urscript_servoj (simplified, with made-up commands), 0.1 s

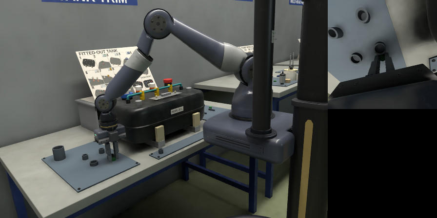R joints -47 66 69 0 45 54, 424 399 16, 0 1 -100, -12 -99 -1, 17. Torso joints 495. Base. Camera -418 839 447, 73 -63 -26, -66 -74 -7
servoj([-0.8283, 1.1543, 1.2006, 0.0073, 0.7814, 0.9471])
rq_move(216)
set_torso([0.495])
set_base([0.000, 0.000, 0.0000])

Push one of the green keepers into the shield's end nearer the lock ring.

servoj([-0.8285, 1.1368, 1.2067, 0.0071, 0.7929, 0.9473])
rq_move(255)
